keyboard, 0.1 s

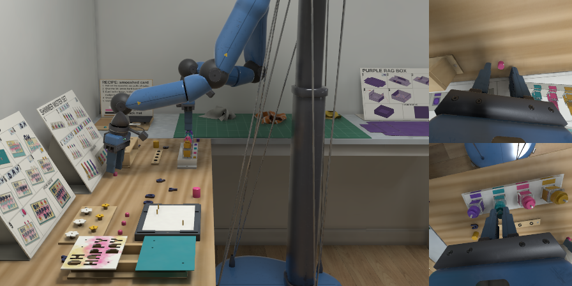R -98 418 2002, 0 100 0, 1 0 -100, 13. L -339 505 1733, -16 99 5, -33 0 -95, 39. Base. Camera 536, 0 23 97, 100 -1 0

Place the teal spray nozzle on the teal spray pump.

R> f4 x7 L> f3 x12
